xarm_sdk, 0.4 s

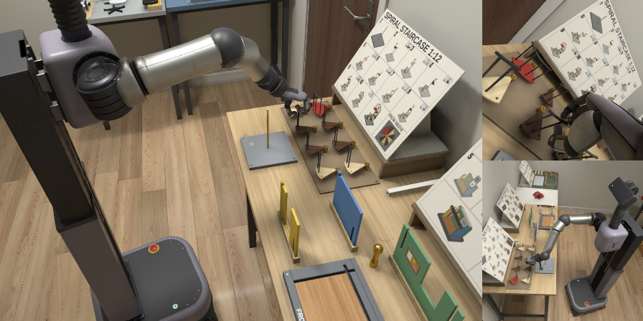R 631 -68 89, 10 -17 -98, 91 -38 16, 6, tips 14 26 91, 15 53 91, 5 36 62, -9 34 55. Base. Camera 39 -964 856, 29 69 -67, 90 -43 -5
arm.set_servo_cartesian([631.1, -67.9, 89.3, 170.8, 6.6, 66.1])
arm.set_gripper_position(64)
arm.move_thumb(14.4, 26.1, 90.6)
arm.move_index(14.7, 53.0, 91.5)
arm.move_middle(5.1, 36.4, 62.3)
arm.move_ring(-8.5, 33.8, 55.4)
base.move(0.0, 0.0, 0.0)

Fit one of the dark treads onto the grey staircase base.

arm.set_servo_cartesian([631.2, -67.4, 90.3, 170.8, 6.6, 66.1])
arm.set_gripper_position(6)
arm.move_thumb(14.5, 28.6, 90.7)
arm.move_index(16.0, 45.9, 91.7)
arm.move_middle(5.1, 36.9, 62.6)
arm.move_ring(-8.4, 33.8, 54.7)
